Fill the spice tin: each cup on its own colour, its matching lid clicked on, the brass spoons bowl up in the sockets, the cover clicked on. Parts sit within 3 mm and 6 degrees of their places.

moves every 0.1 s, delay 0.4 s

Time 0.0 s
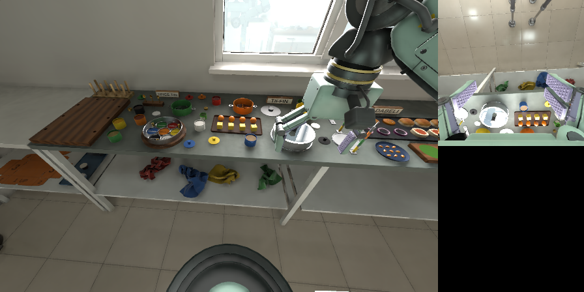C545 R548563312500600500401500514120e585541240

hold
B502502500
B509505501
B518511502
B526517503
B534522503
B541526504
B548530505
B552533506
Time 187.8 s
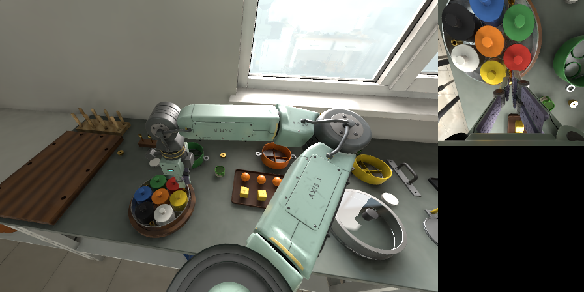C545 R470617325500600500513500599004e560558315

R500503500
hold
R500502501
hold
hold
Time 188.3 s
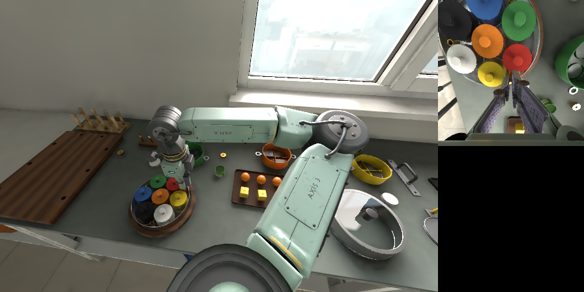C545 R470619325500600500513500599004e560559315

R500500500
hold
R500500500500500500500
hold
R500500500500500500511
R500500501
hold
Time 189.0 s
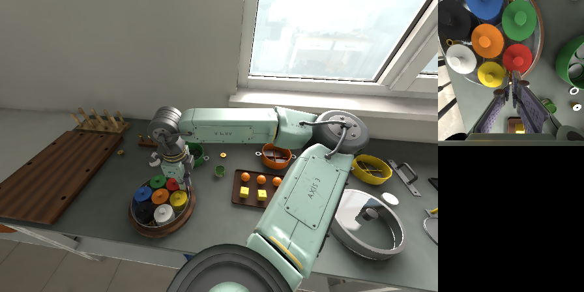C545 R470619325500600500513500599004e560559315

hold
hold
hold
hold
hold
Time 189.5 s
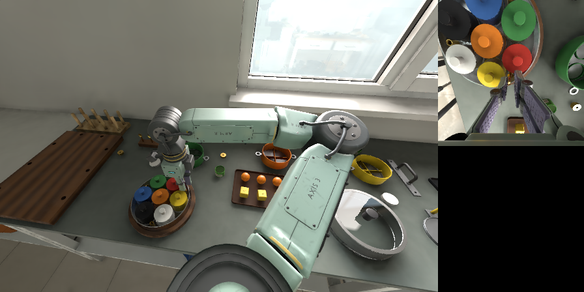C545 R470619325500600500513500599017e560559315

R500490500
R498480503
R492475511
R484477521
R476484532
R470491540
R468496543
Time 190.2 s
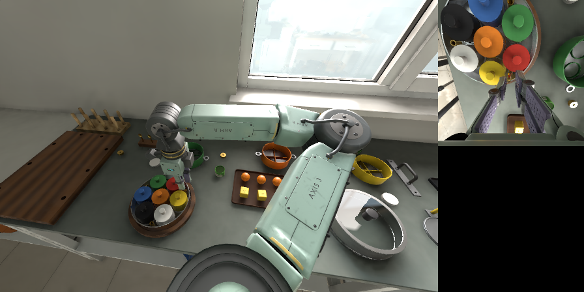C545 R469614326500600500513500599017e558555315

R467498544
R467499544
R466501546
R467503545
R467504545
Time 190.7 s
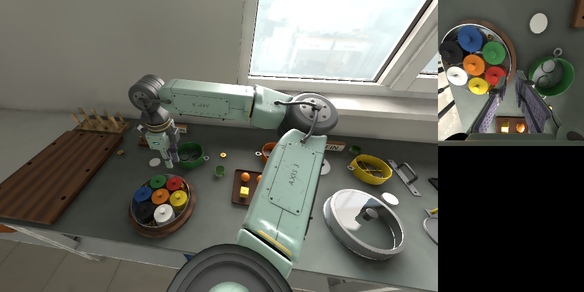C545 R455607345500600499513501599017e541553326

R467506544
R468508543
R468509543
R470509541
R476508533
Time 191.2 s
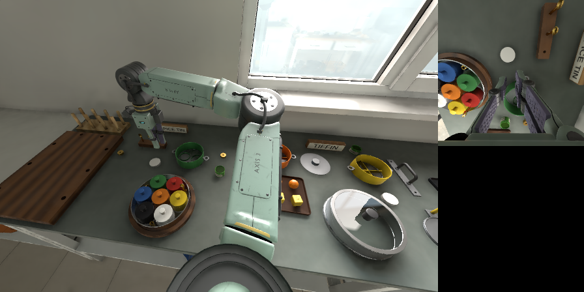C545 R437608369501600499513501599017e517556334

R483507523
R492504512
hold
hold
hold
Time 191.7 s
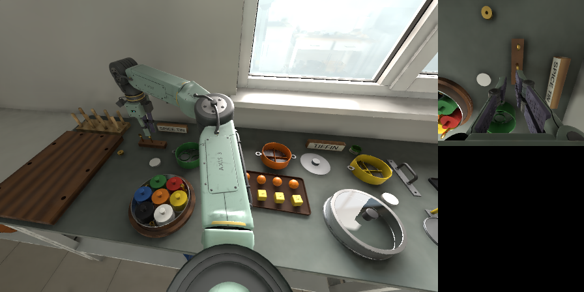C545 R422612388500600499513501599017e493561335

R499510501
R498519501
R499521501
R500515501
R500508500
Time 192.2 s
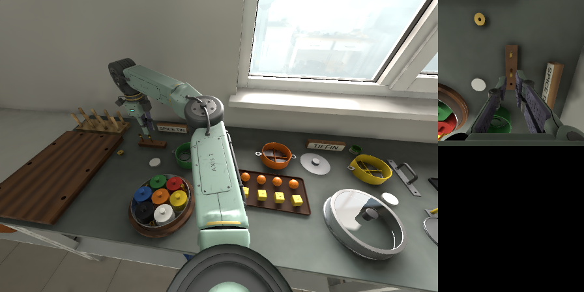C545 R421613390500600500513500599017e492562335

R500505499
R500503500
hold
hold
R500500500500500500483
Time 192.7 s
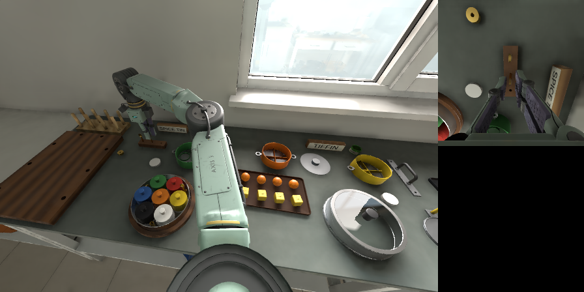C545 R420621391500600500513500599017e492565336

hold
hold
hold
hold
hold
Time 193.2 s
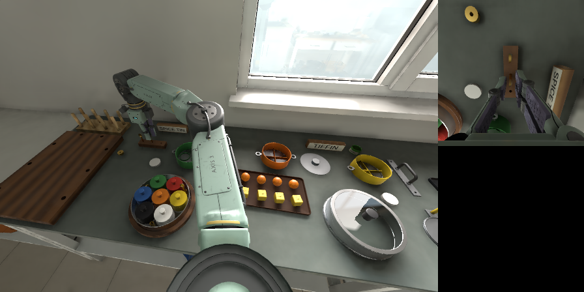C545 R420621391500600500513500599014e492565336

hold
hold
R500492500
R500483500
R500477498
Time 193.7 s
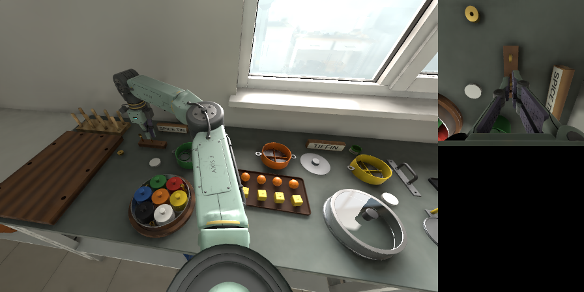C545 R420621391500600500513500599003e492565336

R501476496
R502477491
R504479486
R506482476
R508485465
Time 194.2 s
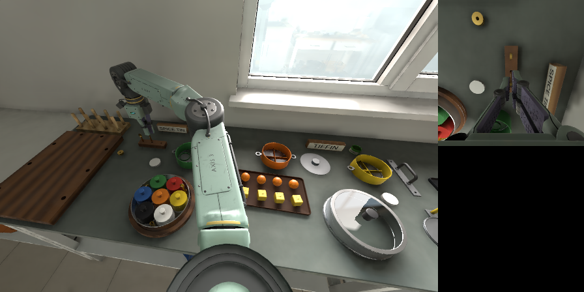C545 R420613390500600500513500599003e492561335

R510489455
R512494449
R513498446499500500500
R513501446
R513503447
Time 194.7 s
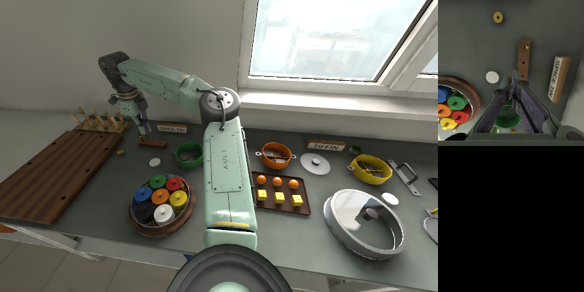C545 R424604375500600501513499599003e504554334

R513505447
R512509447e521501496
R511514450e518503497
R508516464e511505499
R505515477
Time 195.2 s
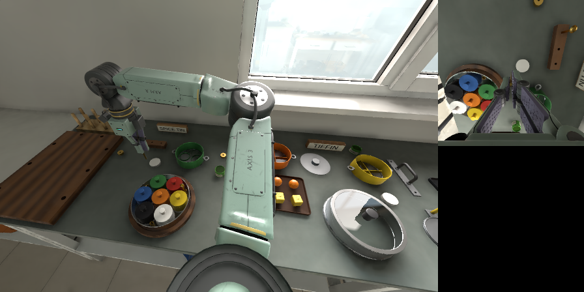C545 R431604347500600501513499599003e520551331

R502510488
hold
R500501500
hold
R500500500
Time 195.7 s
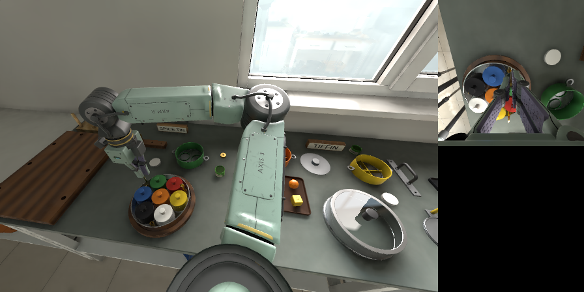C545 R435611330500600501513499599003e526552331

hold
R500501500
R500503499
R500505498
R500506499
R500506500
R500506500
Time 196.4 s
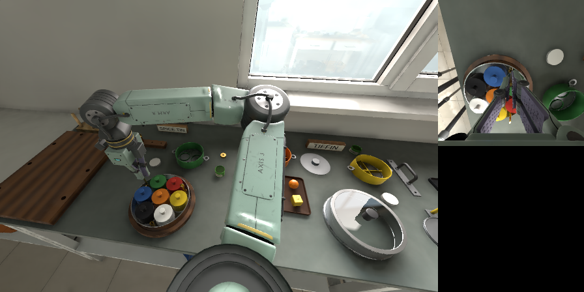C545 R435612330500600500513500599003e526553331

R500506500
R500506500
R500506501
R500505501
R500505501
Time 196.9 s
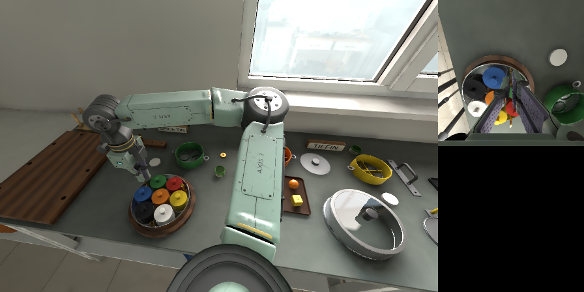C545 R435615329500600500513500599003e526554331

R500505501
R500505501
R500504501
R500503501
hold
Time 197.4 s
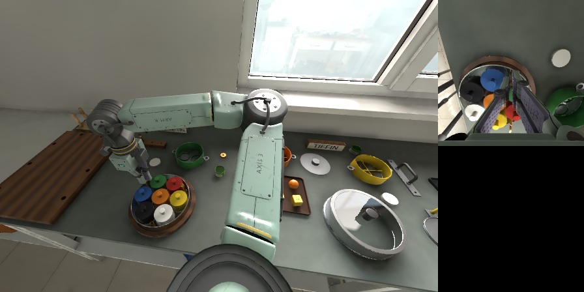C545 R435618329500600500513500599003e526556332

R500501500
hold
hold
R500501501500500500511
R500500501
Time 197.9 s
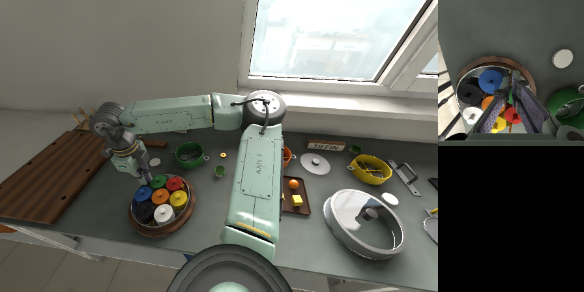C545 R435619329500600500513500599003e526556332

hold
hold
hold
hold
R500490500
R499480502
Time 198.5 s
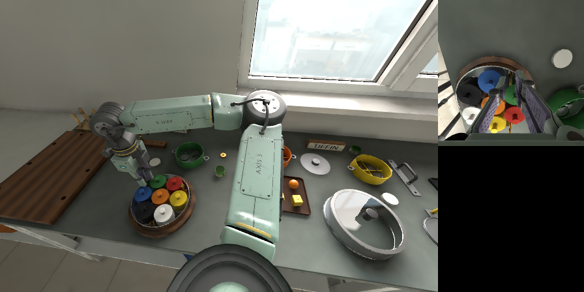C545 R435619330500600500513500599017e526556332

R495475511
R491476523
R486485535
R482492545
R480497549
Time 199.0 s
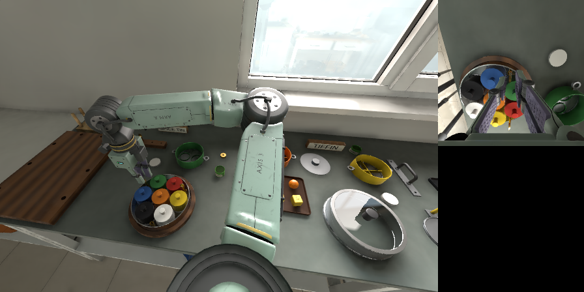C545 R434612332500600500513500599017e525553331

R479499550
R479501550
R480503550
R480505550
R480507550
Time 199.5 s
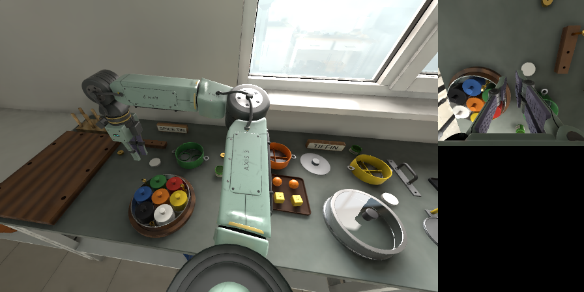C545 R425607354500600499513501599017e513554334

R480509549
R481509547
R485508536
R490506525
R495503513
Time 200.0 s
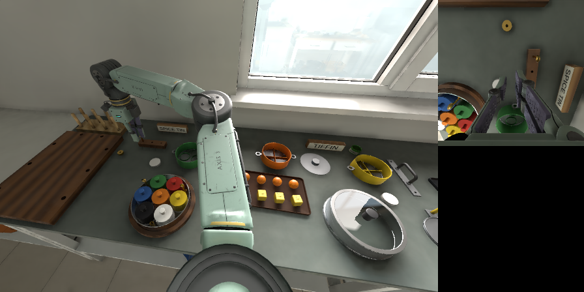C545 R414610380500600499513501599017e491559335

R498501505
hold
hold
R499510501
R498519501501500500500
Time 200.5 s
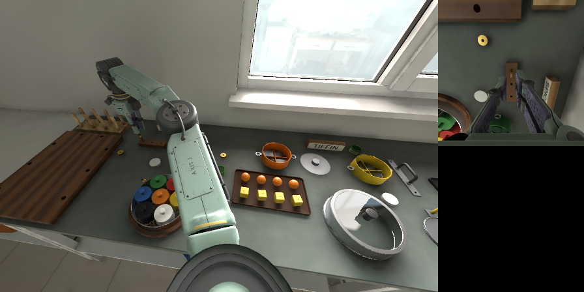C545 R409613392500600499513501599017e476562332

R499520500
R500514500
R500509500
R500506500
R500503500
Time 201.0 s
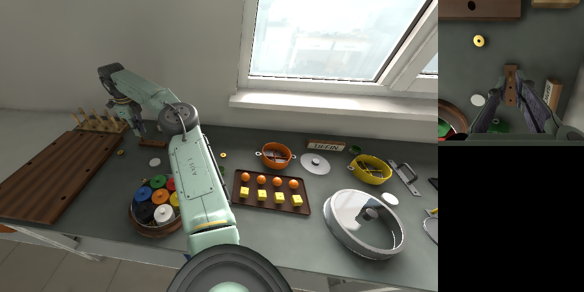C545 R409618392500600501513499599017e477565332

hold
R500500500500500501483
hold
R500500500500500500500
hold
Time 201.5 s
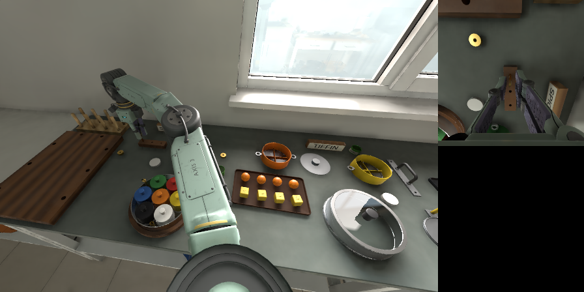C545 R409621392500600501513499599017e477566333

hold
hold
hold
hold
R500492500
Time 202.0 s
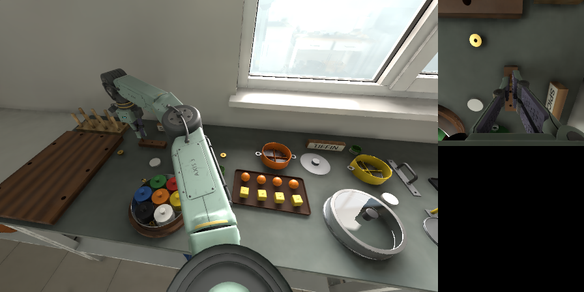C545 R409621392500600500513500599004e478566333

R500483500
R501477498
R502477496
R503478492
R505480487
R509481479
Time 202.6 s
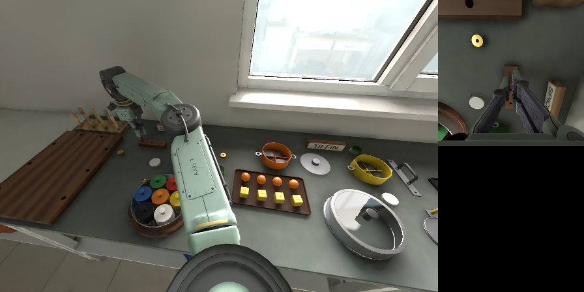C545 R409617392500600500513500599003e478563333

R513483469
R517486460
R519488454
R520490450
R520491449
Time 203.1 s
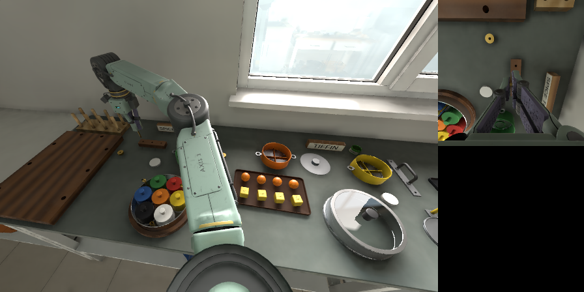C545 R412606384500600501513499599003e489556334

R520492449
R520492450
R521494451
R521495450
R521497448e525496493
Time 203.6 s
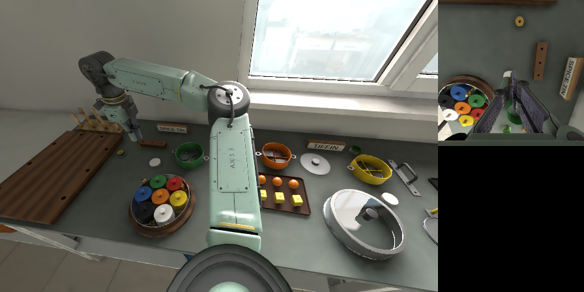C545 R423600359499600502513498599003e511550332

R520499449
R520502450
R519505451
R519508450
R520511451
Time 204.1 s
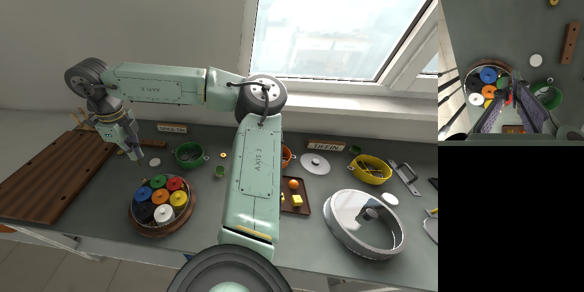C545 R434597333499600502513498599003e526546328

R519517454e510513502
R515523460e504524509
R510525474e501521508
R505522487
R501513495
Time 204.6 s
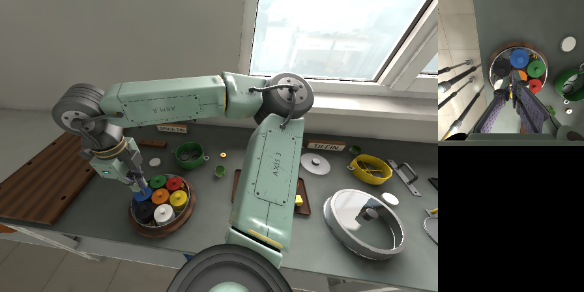C545 R445601307500600502513498599003e534546326

hold
hold
hold
R500501500
R500503500
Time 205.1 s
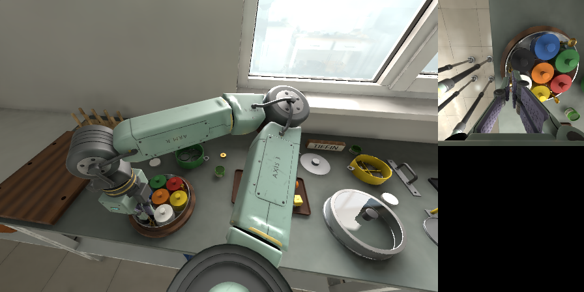C545 R449612297500600501513499599003e534552328

R500505500
R499506501
R499506501
R500506500
R501506500
R500506501500500500500
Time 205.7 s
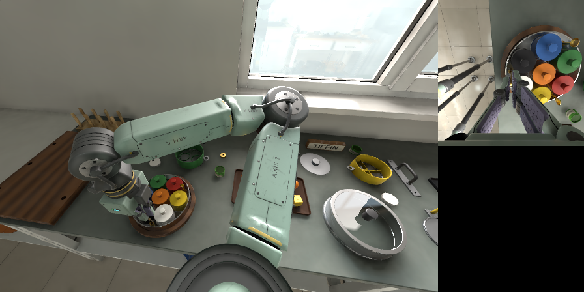C545 R449613297500600501513499599003e534553328

R500506501
R500506501
R500506501
R500505501
R500505501
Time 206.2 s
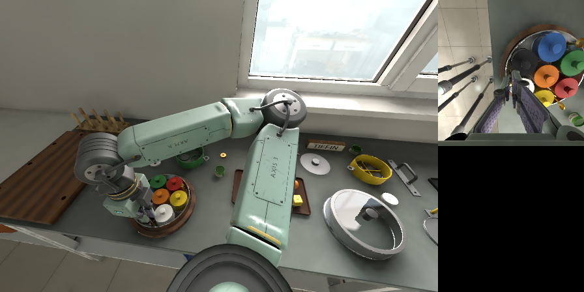C545 R449616297500600500513500599003e534554329

R500504502
R500503502
hold
R500501501
hold
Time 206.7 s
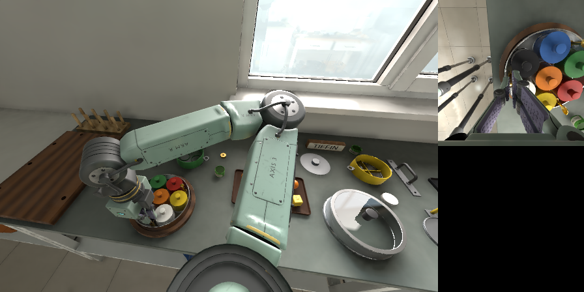C545 R449619297500600500513500599003e534555329

hold
R500500501501500500511
hold
hold
R501500500500500500500
hold
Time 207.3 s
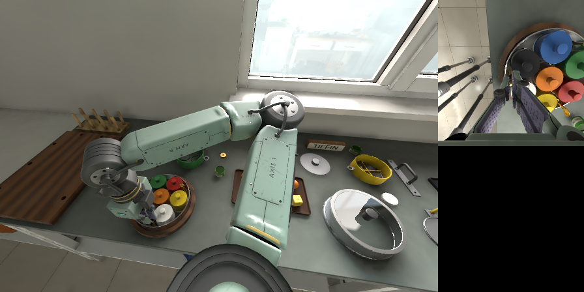C545 R449619297500600500513500599004e534555329

hold
hold
hold
hold
hold
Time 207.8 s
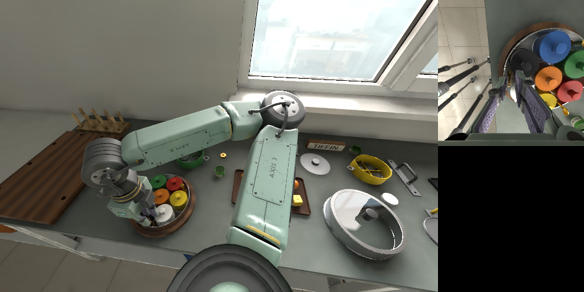C545 R449619298500600500513500599017e534555329

hold
hold
hold
hold
hold
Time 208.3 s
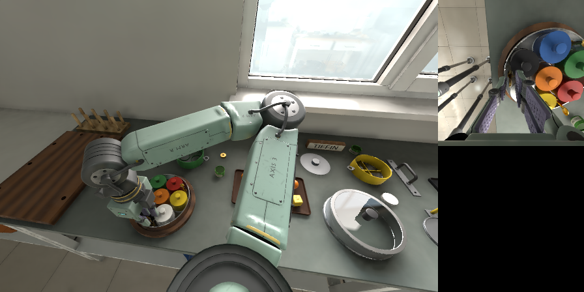C545 R449619298500600500513500599017e534555329

hold
hold
R500491500
R502481501500500500526
R510476505
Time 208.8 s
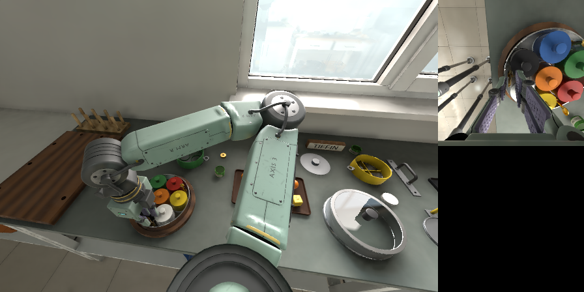C545 R449619298500600500513500599017e534555329

R520478510
R533485517
R543492520
R549496521e553522471
R550497520
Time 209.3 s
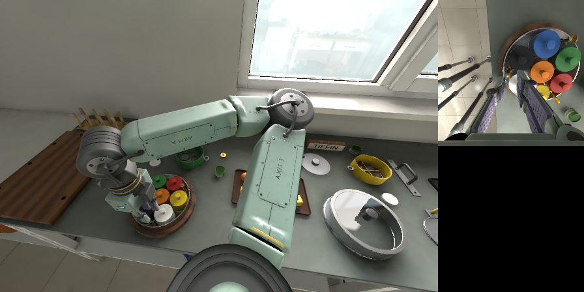C545 R453610300499600500513500599030e540553326

R551498520e549511457
R550498518e545501451
R552497516e541495445
R551498513e534497446
R552499512e529496445
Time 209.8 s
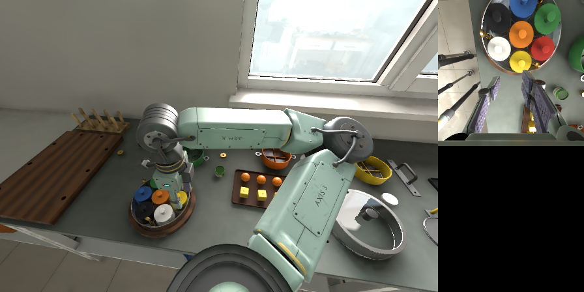C545 R478607310499600500512500599043e568562308

R554499511e525497444
R552499508e518494445
R552499507e513494447
R554499505e510499450
R553500503e506496452
